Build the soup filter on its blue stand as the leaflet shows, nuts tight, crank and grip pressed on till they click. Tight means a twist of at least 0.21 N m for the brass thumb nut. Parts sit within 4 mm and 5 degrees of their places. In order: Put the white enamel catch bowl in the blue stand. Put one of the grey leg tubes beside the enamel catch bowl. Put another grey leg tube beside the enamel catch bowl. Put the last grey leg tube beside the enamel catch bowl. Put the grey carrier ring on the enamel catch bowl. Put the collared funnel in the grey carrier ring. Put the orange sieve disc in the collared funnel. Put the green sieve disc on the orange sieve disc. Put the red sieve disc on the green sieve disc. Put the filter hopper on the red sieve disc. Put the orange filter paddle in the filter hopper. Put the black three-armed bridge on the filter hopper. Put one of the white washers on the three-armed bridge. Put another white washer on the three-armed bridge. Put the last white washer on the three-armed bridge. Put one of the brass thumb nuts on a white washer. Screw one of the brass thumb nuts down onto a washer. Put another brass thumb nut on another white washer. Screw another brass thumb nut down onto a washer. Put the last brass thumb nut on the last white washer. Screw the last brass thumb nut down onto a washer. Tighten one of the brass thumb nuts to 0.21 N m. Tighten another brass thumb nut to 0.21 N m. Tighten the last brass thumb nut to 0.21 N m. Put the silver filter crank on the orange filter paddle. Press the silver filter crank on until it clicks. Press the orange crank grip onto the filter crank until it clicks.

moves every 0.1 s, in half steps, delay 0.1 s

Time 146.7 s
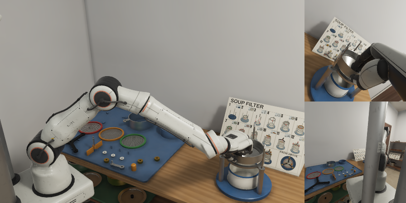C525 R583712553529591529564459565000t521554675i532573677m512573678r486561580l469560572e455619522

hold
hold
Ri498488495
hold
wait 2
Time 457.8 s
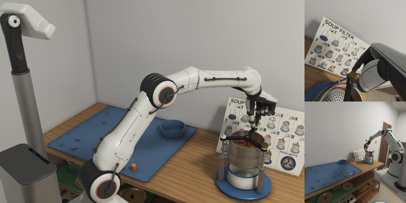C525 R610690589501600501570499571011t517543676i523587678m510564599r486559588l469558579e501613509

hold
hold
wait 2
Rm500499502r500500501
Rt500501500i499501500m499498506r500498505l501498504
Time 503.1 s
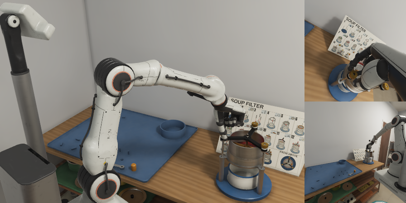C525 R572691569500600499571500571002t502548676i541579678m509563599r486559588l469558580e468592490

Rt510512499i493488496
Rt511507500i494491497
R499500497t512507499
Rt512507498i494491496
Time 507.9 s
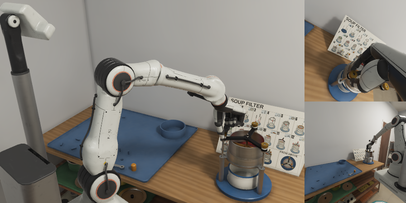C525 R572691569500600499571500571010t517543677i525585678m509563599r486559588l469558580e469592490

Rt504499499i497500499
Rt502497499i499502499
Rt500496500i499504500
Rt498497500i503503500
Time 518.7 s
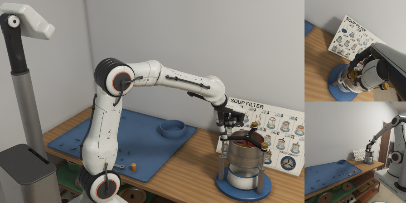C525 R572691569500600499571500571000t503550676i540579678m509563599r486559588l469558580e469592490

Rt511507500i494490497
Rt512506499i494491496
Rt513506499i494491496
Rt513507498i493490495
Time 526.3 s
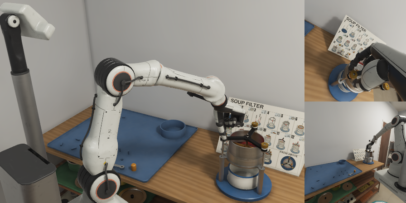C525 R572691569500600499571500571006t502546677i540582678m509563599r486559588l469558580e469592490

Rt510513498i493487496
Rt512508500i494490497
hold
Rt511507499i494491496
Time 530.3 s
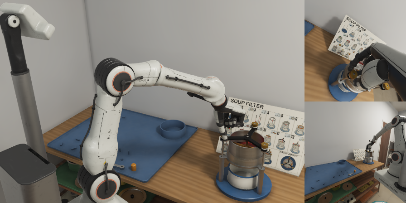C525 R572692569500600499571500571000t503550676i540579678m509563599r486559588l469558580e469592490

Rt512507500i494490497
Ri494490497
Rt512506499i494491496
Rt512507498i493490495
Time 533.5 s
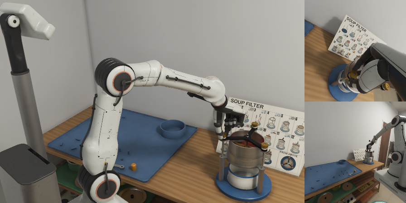C525 R572692569500600499570500571013t520541676i523586678m509563599r486559588l469558580e469592490

Rt492499500i507501500
R498498499t486504500i514496500
Rt483508500i515492500
Rt489509499i510491499
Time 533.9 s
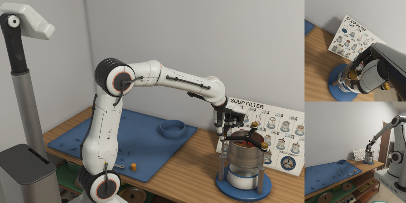C525 R572692569500600499570500571013t509540677i534586678m509563599r486559588l469558580e469592490

Rt499510499i502491498
Rt507512499i495489497
Rt511513499i493487497
Rt511507500i494490497
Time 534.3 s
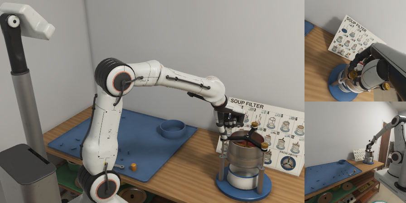C525 R572692569500600499570500571000t504550676i539578678m509563599r486559588l469558580e469592490

Rt512507500i494491497
Rt512507499i493491496
Rt514507498i493491495
Rt515507497i493491495
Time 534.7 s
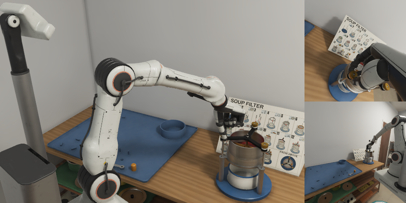C525 R572692569500600499570500571002t506548676i534581678m509563599r486559588l469558580e469592490

Rt516508497i493490495
Rt515509497i493489495
Rt515511497i495488496
Rt514512497i497488496
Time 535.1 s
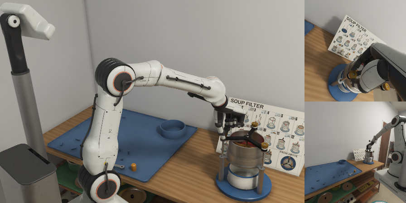C525 R572692569500600499570500571008t512544676i526584678m509563599r486559588l469558580e469593490

Rt508497501i498502500
Rt506494501i499505500
Rt503493500
Rt496498500i505503500
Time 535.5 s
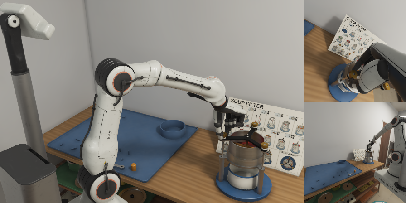C525 R572692569500600499570500571016t520539676i523588678m509563599r486559588l469558580e469592490

Rt488502500i512498500
Rt484507500i516494500
Rt486509500i513492500
Rt495510499i505491499
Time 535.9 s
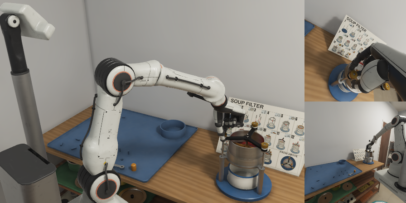C525 R572692569500600499570500571008t504544677i540583678m509563599r486559588l469558580e469592490

Rt504511499i497489498
Rt510513498i493487496
Rt511507500i493490497
Rt511507500i494491497
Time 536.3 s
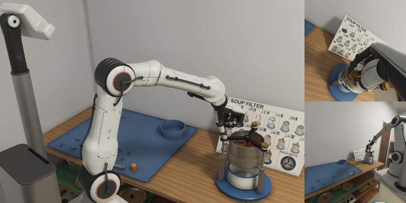C525 R572692569500600499570500571000t504551676i539577678m509563599r486559588l469558580e469592490

Rt512506499i494491496
Rt513507499i494491496
Rt515507498i493492495
Rt516508498i493491496
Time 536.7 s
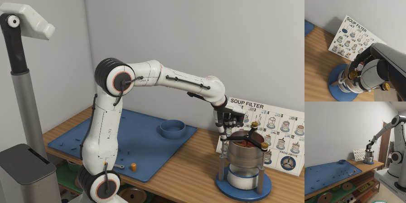C525 R572692569500600499570500571002t506548676i535580678m509563599r486559588l469558580e469592490

Rt516509497i492490495
Rt516510497i493489496
Rt515512497
Rt510513497
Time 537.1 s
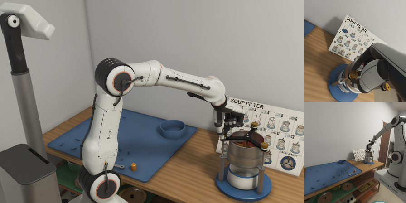C525 R572692569500600499570500571009t515543676i524584678m509563598r486559588l469558580e469593490

Rt507507498i500493497
Rt505498499i499502499
Rt505494500i499505500
hold
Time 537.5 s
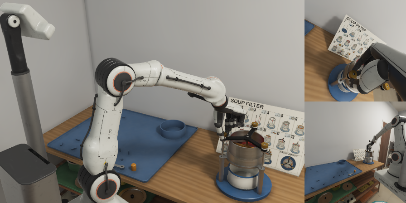C525 R572692568500600499570500571012t518541676i522586677m509563599r486559588l469558580e469593490

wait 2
Ri500501500
hold
Rt500502500i499503500m500500503r500500503l500499502
Rt501503500i499504500r500498505l500500502
Rt501500500i499505500m499500503l500500502
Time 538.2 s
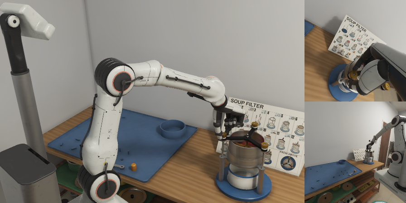C525 R572692569500600499570500571017t521538676i522591678m509563600r486558590l469557581e469592490

Rt501496501i500507500m499500503r500499502l500499502
Rr500500501
Rm500499502l501499501
Rl501499501
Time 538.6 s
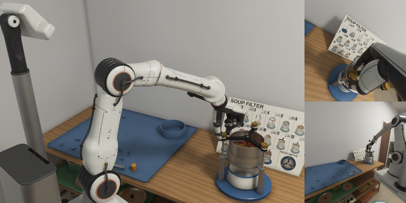C525 R572692569500600499570500571024t522536677i522598678m509563604r486557593l469556583e469592490

R499494497i499500500m500499501
R499488497
R499480497
R499472497
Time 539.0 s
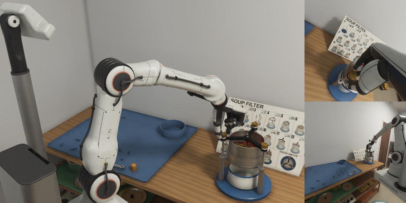C525 R572690569500600499570500571024t522535677i521598678m509562605r486557594l470556584e468592490

R504456495500498500500
R512440492500494500500
R527448481500484500500
R546476469502474501500
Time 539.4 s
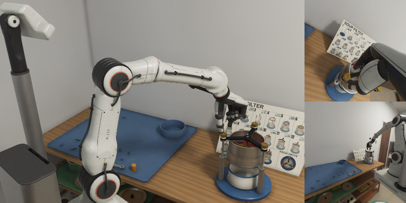C525 R575679567501600499566500575024t522535677i521598678m509562605r486557594l470555584e468592489

R559498462501470503500
R567502459501468503500
R565502458502468501500
R564504457502468501500
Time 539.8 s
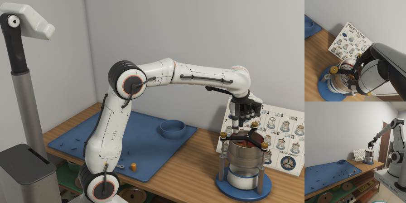C525 R587679559500600499549500587024t522535677i521598678m509562605r486557594l470555584e478595490

R564508457502472501500
R565514458500476500500
R558518461500480500500
R549518466500482500500
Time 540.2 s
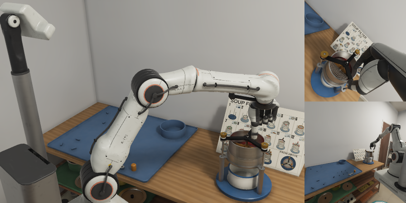C525 R601681551500600500529500596024t522535677i521598678m509562605r486557594l470555584e494603491

R537514474500486500500
R527508481500490500500
R515504489
hold
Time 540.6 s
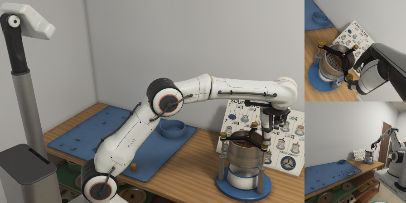C525 R609685545500600500520500598024t522535677i521598678m509562605r486557594l470555584e506611490

R498498499500500500500
R496498500
hold
R496506498
R496514498
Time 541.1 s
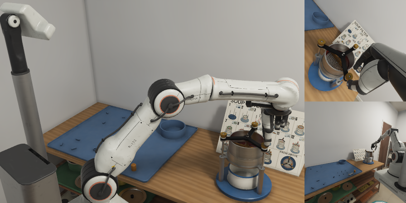C525 R609685545500600500520500598024t522535677i521598678m509562605r486557594l470555584e507612490

R496522498
R496522498
R496518498
R498512499
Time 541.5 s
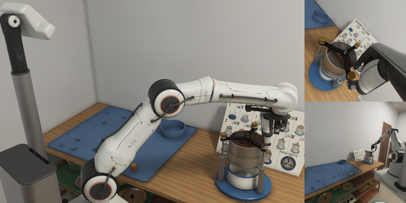C525 R609690545500600500520500598024t522535677i521598678m509562605r486557594l470555584e507612490

R498506499
hold
R496498498
hold
Rt500502500
R498498499t500506500i500496500
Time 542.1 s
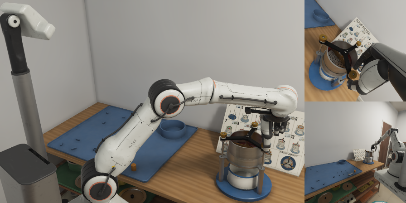C525 R609691545500600500520500598024t522535677i521598678m509562605r486557594l470555584e507612490

hold
Rt500506500i500495500
Rt500505500i500495500
Rt499500500i500495500
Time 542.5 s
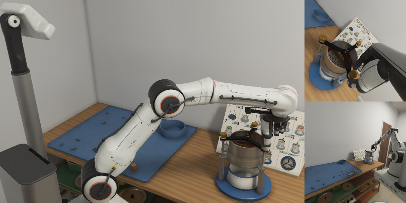C525 R609691545500600500520500598016t522541677i522594678m509562605r486557594l470555584e507612490

Ri500495500
Ri500495500
Rt500500499i500495500
Ri500495500
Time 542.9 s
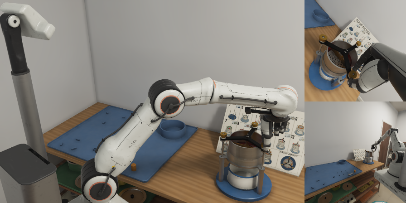C525 R609691545500600500520500598014t521540677i522588678m509562605r486557594l470555584e507612490

Rt500503499i500499499
Rt501508499i501495498m500500499r500500499
Rt501513498i502491497m500500495r500500496l501501496
Rt501514497i502488497
Rm500500495r500500496l501501496
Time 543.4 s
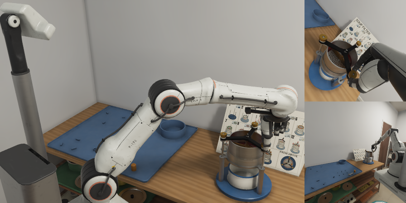C525 R609691545500600500520500598010t522542677i523586678m509562601r486557590l470556581e507612490

Ri501488496m500500496r500500496l501501497
Rm500500496r500500496l501501497
Rm500500496r500501496l500501497
Rm500500496r500501496l500501497
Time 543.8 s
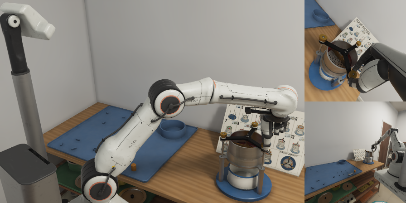C525 R609691545500600500520500598011t522542677i522585678m509563596r486557586l470558577e507612490

Rm500500496r500501496l500501497
Rm500500496r499501496l500501497
Rm500500496r499501497
hold
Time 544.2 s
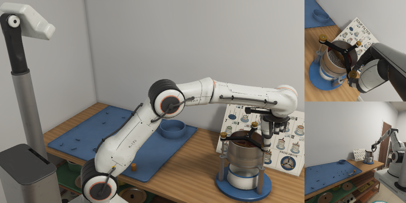C525 R609691545500600500520500598011t522542677i522585678m509563592r486558581l469559573e507612490

Rm500501498r500502499l500500499
hold
hold
Rr499502499
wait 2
Rt501510497i502490497m500500501r500499501l500500501
Rt500498500i500502500m500500503r500499503l500499502
Rt499495500i501505500m500499504r500499503l501499503
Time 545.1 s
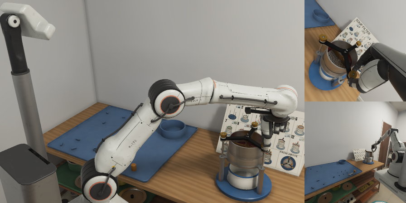C525 R609691545500600500520500598012t522541677i522586678m509564590r485560581l468559573e507612490

Rt494497500i506503500m500499504r500499503l501499503
Rt487501500i512499500m500500503r500499503
Rt483507500i515494500m500500503l501500502
Rt486509500i512492500r500500502
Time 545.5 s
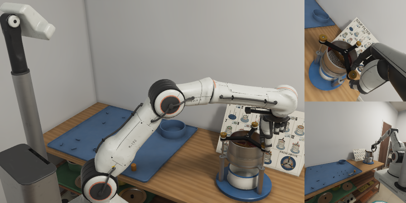C525 R609691545500600500520500598013t508541677i535586678m509563595r486559585l469558576e507612490

Rt496510500i505491499m500500502l501500502
Rt505511500i497489498r500500502
Rt511513498i493487496m500500501
Rt511507500i493490497m500500501
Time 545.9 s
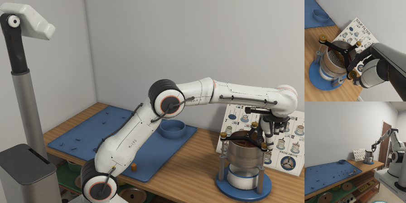C525 R609691545500600500520500598000t505551677i539578678m509563597r486559587l469558578e507612490

Rt511506500
Rt512507499i494491496l500500501
Rt512508498i494491496m500500501r500500501
Rt513508497i493491495
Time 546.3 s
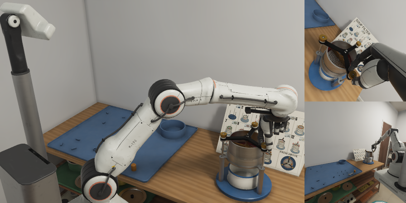C525 R609691545500600500520500598004t509547677i535581678m509563598r486559587l469558579e507612490

Rt513509497i492490495
Rt513511496i493489495
Rt513512496i495488495
Rt511514496i497487496
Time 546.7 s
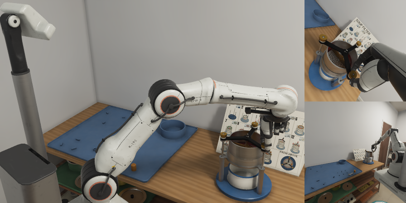C525 R609691545500600500520500598010t517543677i525585678m509563599r486559588l469558579e507612490

Rt505500500i497501500
Rt503497500i498504500
Rt502496500i499505500
Rt497497500i503503500
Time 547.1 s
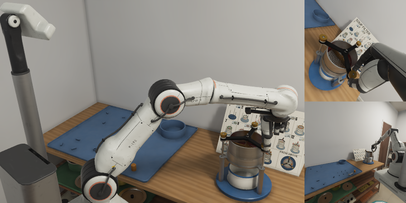C525 R609691545500600500520500598015t521539677i522588678m509563599r486559588l469558579e507612490

Rt490500500i510500500
Rt484505500i515495500
Rt485509500i515491500
Rt492510499i508491499
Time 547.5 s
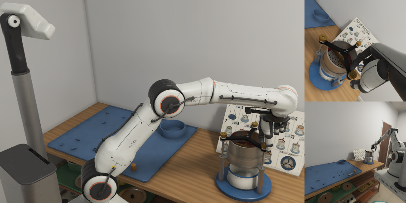C525 R609691545500600500520500598010t505543677i538585678m509563599r486559588l469558579e507612490

Rt501511499i499490498
Rt509512499i494488497
Rt511512499i493487496
Rt511507500i494491497
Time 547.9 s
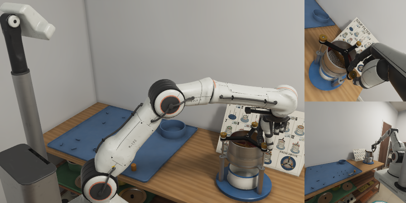C525 R609691545500600500520500598000t505551677i539578678m509563599r486559588l469558579e507612490

Rt512506499i494491496
Rt513507499i494491496
Rt513507498i493491496
Rt514508497i492491495
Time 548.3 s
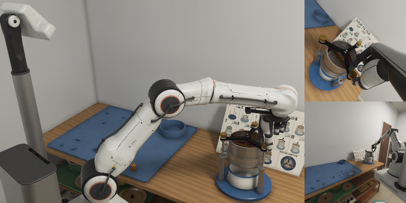C525 R609691545500600500520500598004t508547677i535581678m509563599r486559588l469558579e507612491

Rt515509497i492490495
Rt515511497i494489496
Ri495488496
Rt511514496
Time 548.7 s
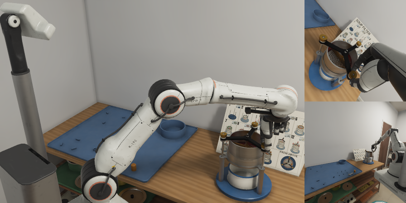C525 R609691545500600500519500598010t516543677i525585678m509563599r486559588l469558579e507612490

Rt505498500i497502500
Rt504495500i500505500
Rt501496500i501505500
Rt493499500i507502500
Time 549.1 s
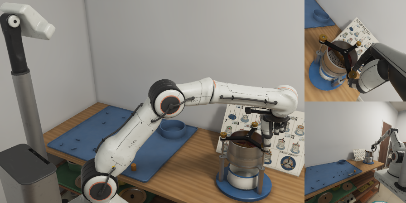C525 R609691545500600500520500598016t521538677i523589678m509563599r486559588l469558579e507612490

Rt486503500i513497500
Rt484508500i516492500
Rt489509499i511491499
Rt498510499i503491498
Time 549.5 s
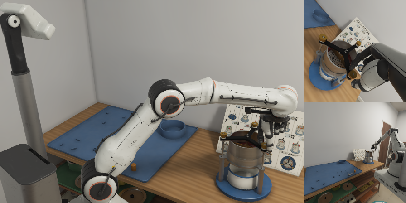C525 R609691545500600500520500598007t503545677i540582678m509563599r486559588l469558579e507612490

Rt506512499i495489497
Rt510513499i492487497
Rt511507500i493490497
Rt512507500
